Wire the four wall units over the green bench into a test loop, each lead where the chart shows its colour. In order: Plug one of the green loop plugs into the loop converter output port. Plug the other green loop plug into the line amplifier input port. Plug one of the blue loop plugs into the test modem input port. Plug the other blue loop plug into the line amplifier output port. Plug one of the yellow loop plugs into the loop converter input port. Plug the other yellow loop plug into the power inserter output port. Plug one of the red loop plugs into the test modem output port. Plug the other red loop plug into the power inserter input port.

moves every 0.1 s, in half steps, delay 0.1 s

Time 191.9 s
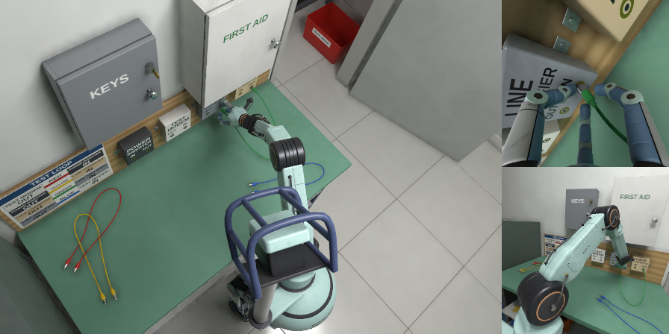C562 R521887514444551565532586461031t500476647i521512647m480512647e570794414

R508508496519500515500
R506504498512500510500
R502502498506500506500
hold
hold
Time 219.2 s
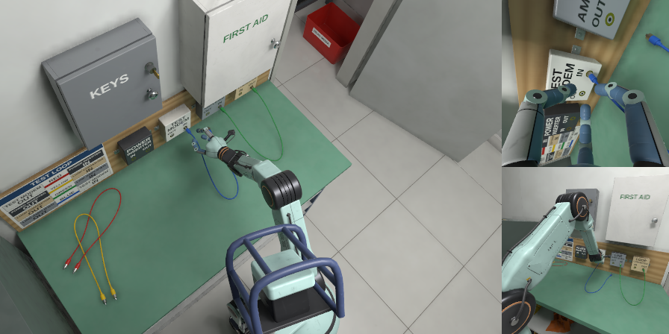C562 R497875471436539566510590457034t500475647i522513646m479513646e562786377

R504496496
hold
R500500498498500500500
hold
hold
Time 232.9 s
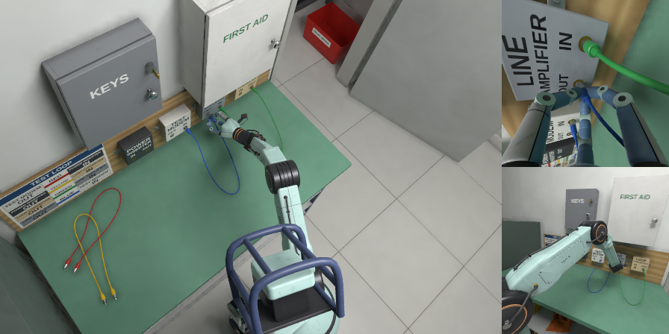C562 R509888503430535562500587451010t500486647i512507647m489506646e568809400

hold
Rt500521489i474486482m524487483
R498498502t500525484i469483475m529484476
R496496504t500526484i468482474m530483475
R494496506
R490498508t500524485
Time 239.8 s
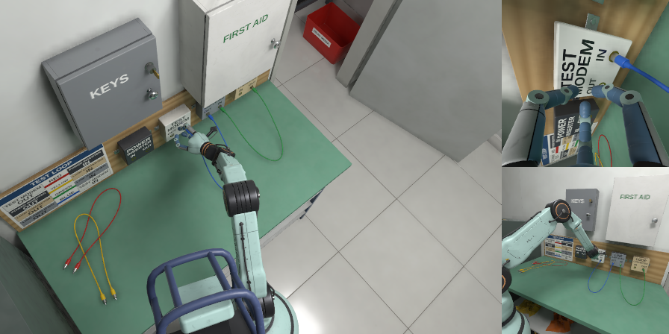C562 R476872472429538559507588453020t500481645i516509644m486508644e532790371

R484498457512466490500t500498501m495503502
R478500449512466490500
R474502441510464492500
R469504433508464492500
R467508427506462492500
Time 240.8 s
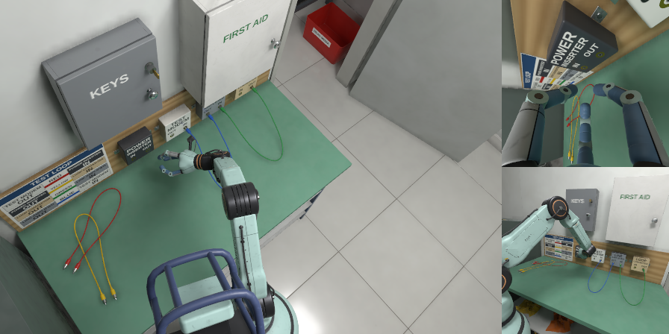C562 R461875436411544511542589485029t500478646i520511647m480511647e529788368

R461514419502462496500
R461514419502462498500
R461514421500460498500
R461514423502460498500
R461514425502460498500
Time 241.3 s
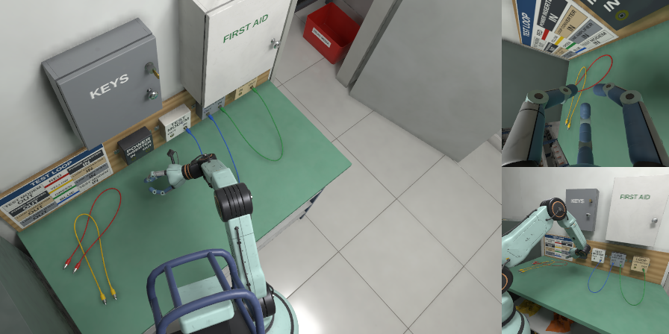C562 R449879411415547477547588505029t500478646i520511647m480511647e524789367

R463516425502462498500
R463516425502462500500
R463514429502462500500
R463514431502462500500
R465516431502460500500
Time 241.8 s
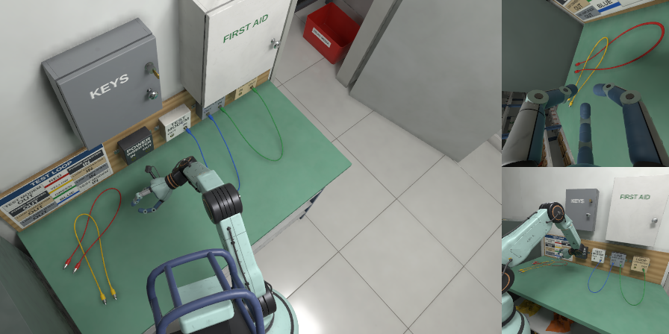C562 R441882393426548452544587521029t500478646i520511647m480511647e515793367

R465516433502462502500
R467516435502462502500
R467516435504462502500
R469516437504462502500
R470514439504464502500
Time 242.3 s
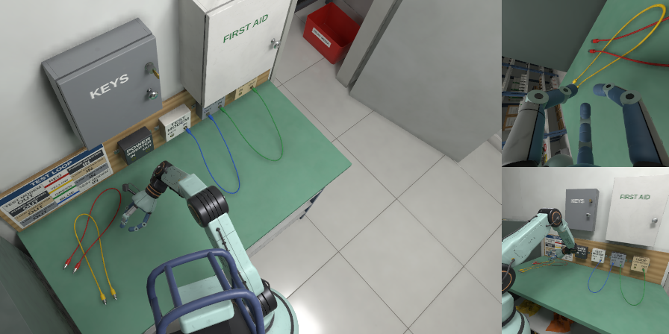C562 R432887374448549431532587538029t500478646i520511647m480511647e504800365

R470516441504464502500
R472518441506462502500
R474516443506462502500
R474516443506464502500
R474518445506464502500
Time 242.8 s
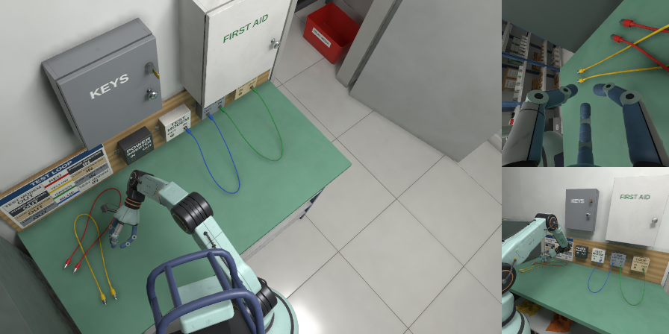C562 R425891358474553419514585551029t500478646i520511647m480511647e492807361

R476518447506462502500
R476518449506464504500
R478518451506464504500
R480520453508464502500
R482522453508464502500
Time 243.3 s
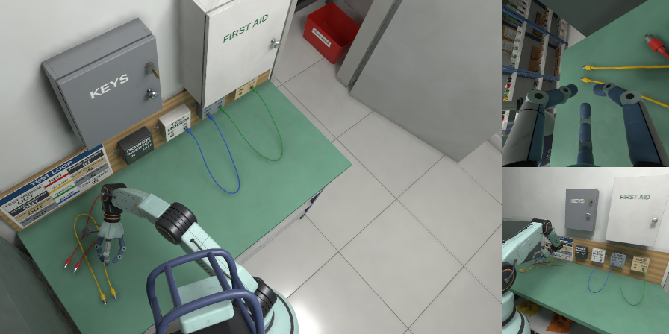C562 R420897344502557418493582557029t500478646i520511647m480511647e480816354

R484522457508464502500
R486522459510464502500
R489522464510464500500
R493522470508468500500
R495520478508474498500
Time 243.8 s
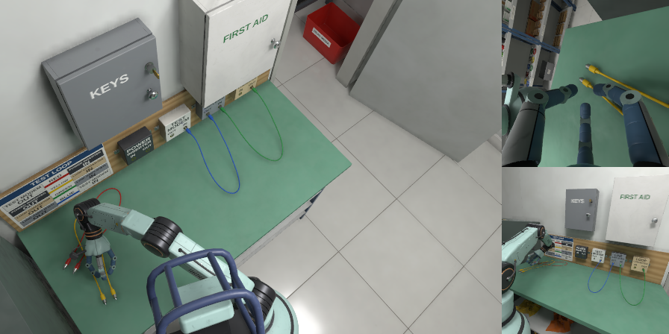C562 R417903333527564428473577558029t500478646i520511647m480511647e471826346

R499516486506480498500
R500512492504486498500
R500506494502492500500
R500504496502496500500
hold
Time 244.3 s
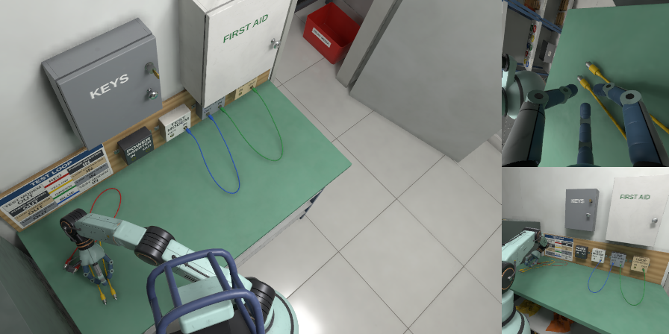C562 R417906330538567436465575557029t500478646i520511647m480511647e468830342

R500500500500498500500
hold
hold
R512506490500502500500
R523510479500504500500
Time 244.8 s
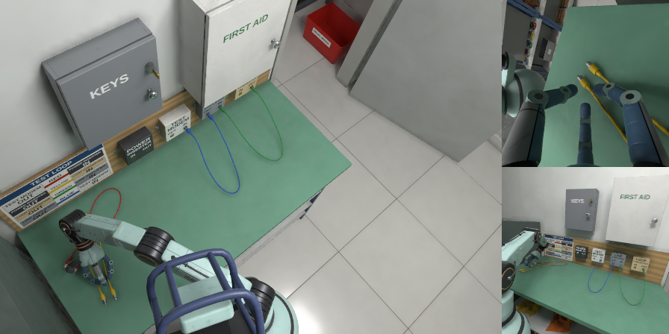C562 R417906330539567436465574557029t500478646i520511647m480511647e468829342

R527514473500506500500
R527518473500506500500
R523524477500504500500
R515526481502504500500
R508528488
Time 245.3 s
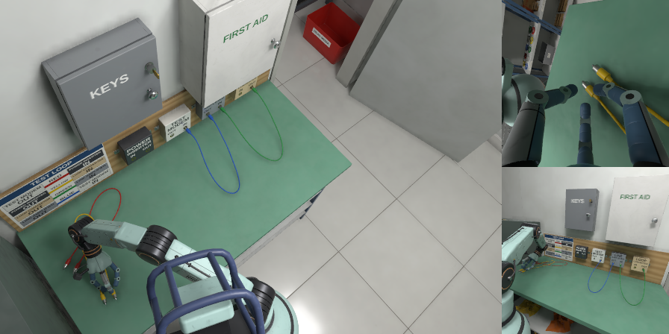C562 R424912323536567435468574558029t500478646i520511647m480511647e470822341

R504526494
R500528500
R500532500i500501500
R502536498
R502536494t500505500i496506502m504506502
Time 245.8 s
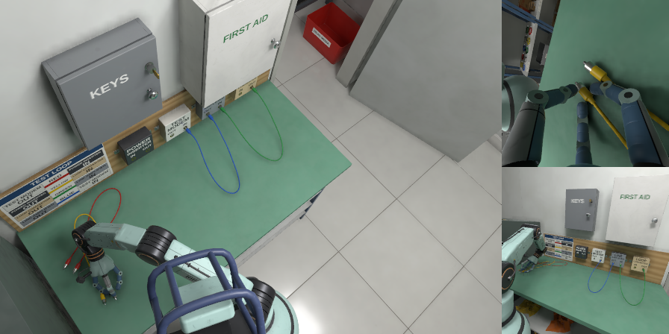C562 R424917323535567435468574559024t500478646i519502644m481501644e469825341

R504532492
Rt500501500i496511504m504511504
Rt500500499i496510504m504511504
Ri495510504m504511504
Ri500513504m504511504
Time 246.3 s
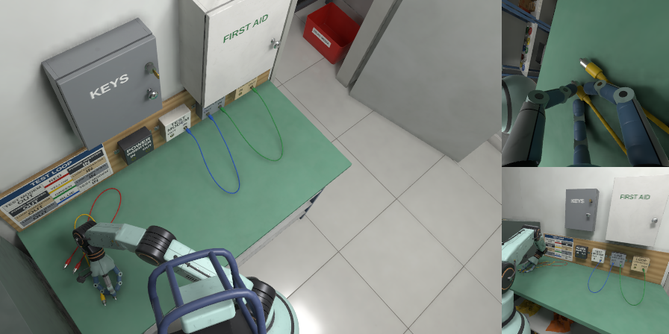C562 R424918323535567434468574559021t500476647i516496643m485495642e468826342

Rt500501500m504511504
Rt500504499i496511502m503511503
Rt500507498i492509501m506510501
hold
R504522492
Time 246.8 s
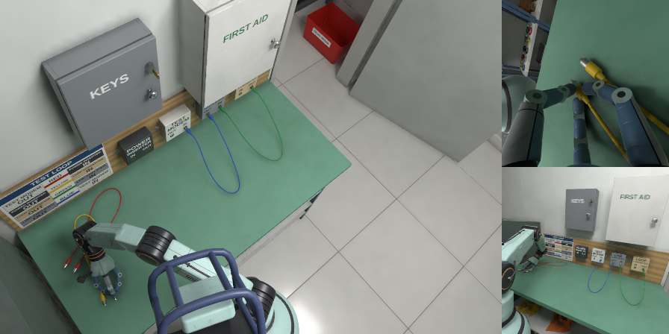C562 R424919323535567434468574559020t500476647i514495643m488494643e468826342

R504514492
R504502492
R502486494
R502472496t500506498i491505499m508506499
R502466498t500505498i490501496m509501496
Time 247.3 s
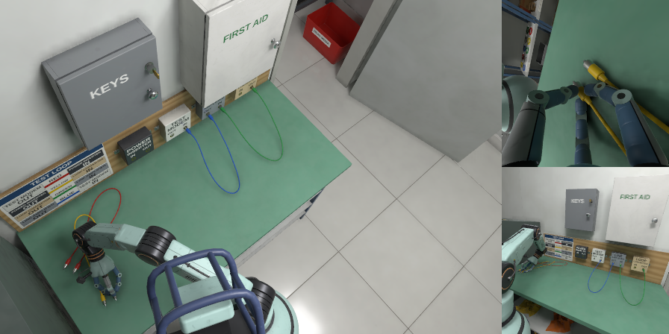C562 R424916322535567435468574559014t500482645i514502646m487503645e469823341

R500468500i489498495m511498495
R500476500t500503499i488498495
R500484500
R500492500
Ri489498495
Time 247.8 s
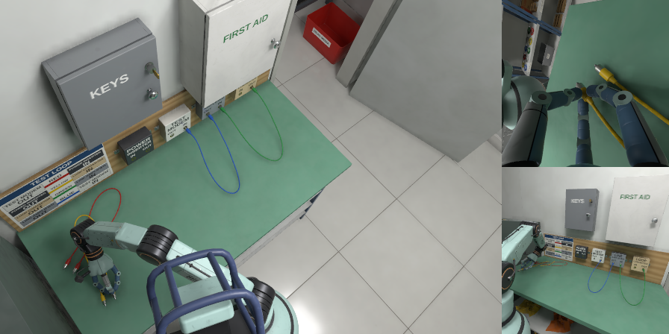C562 R424910322535567435468574559011t500486643i513503646m487503645e471819340

hold
hold
hold
hold
hold
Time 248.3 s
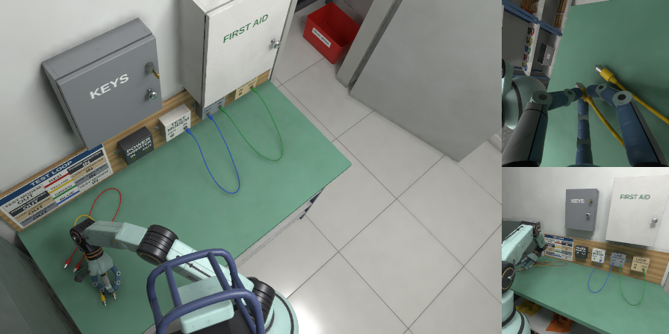C562 R424909322535567435468574559011t500487643i513503646m487503645e471819340

hold
hold
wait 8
B500499500
B500498500
B500497500
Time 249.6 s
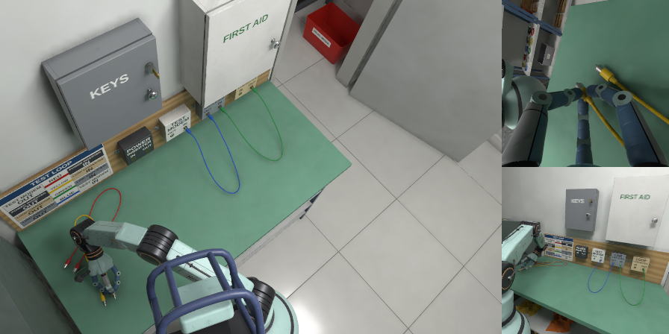C562 R425909323535567435468574559011t500487643i513503646m487503645e471819341

B500495500
B500494500
B499493500
B499492500
B500490500
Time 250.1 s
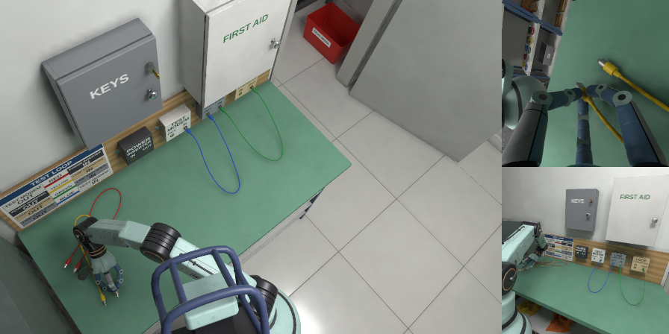C562 R428909324535567435468574559011t500487643i513503646m487503645e474819342

R500500500 B500490500
B500490500
B500490500
B499490500
B499491500
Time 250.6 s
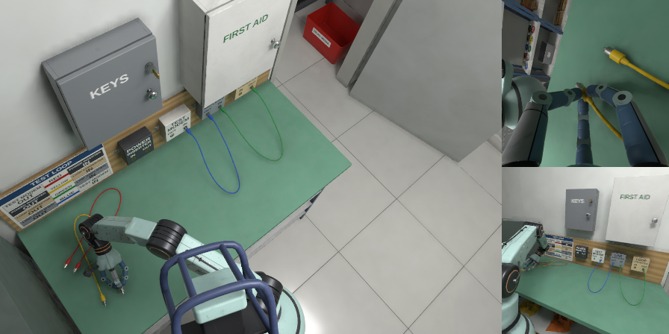C562 R432909328535567435468574559011t500487643i513503646m487503645e478819346

B500492500
B500493500
B500494500
B500495500
B500496500
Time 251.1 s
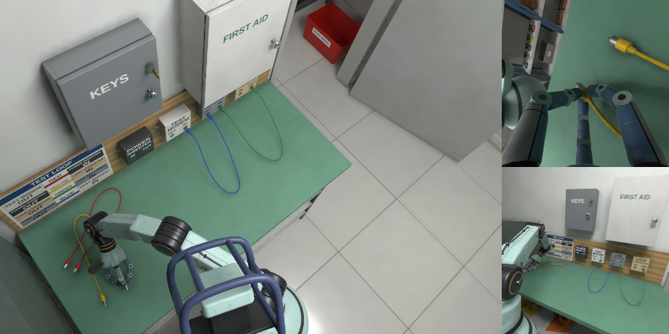C562 R435909330535567435468574559011t500487643i513503646m487503645e481819348

hold
hold
B500499500
B500497500
B500495500
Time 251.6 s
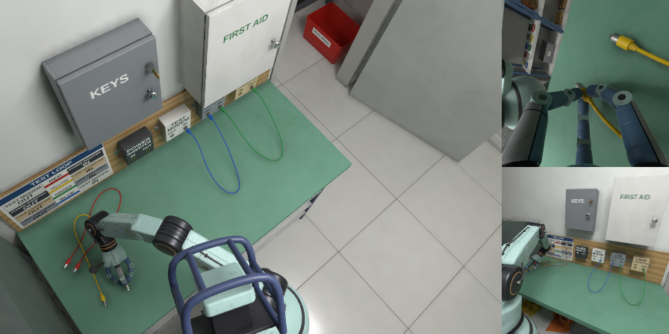C562 R436910330535567435468574559011t500487643i513503646m487503645e482819349

B499493500
B499492500
B500491500
B500490500
B500490500
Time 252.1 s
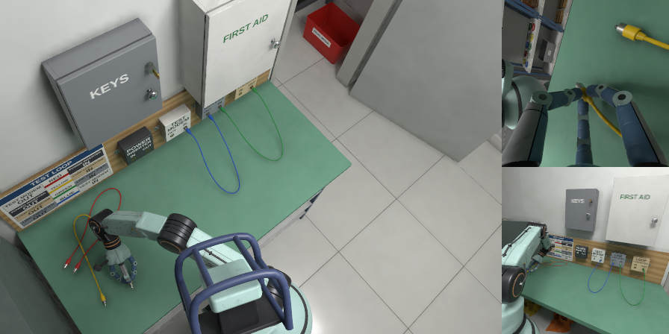C562 R439909333535567435468574559011t500487643i513503646m487503645e486819351

B500490500
B499490500
B499490500
B500491500
B500492500
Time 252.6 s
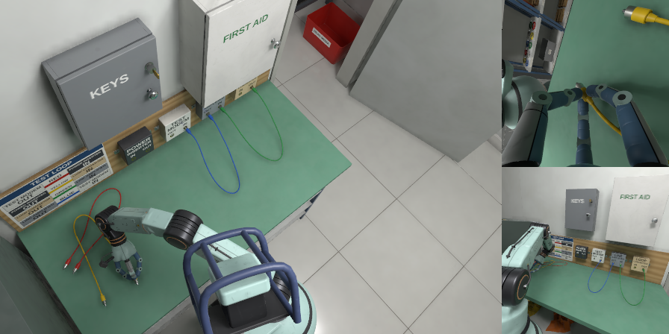C562 R444909336535567435468574559011t500487643i513503646m487503645e490819354

B500493499
B500494499
B500496500
B500497501
hold
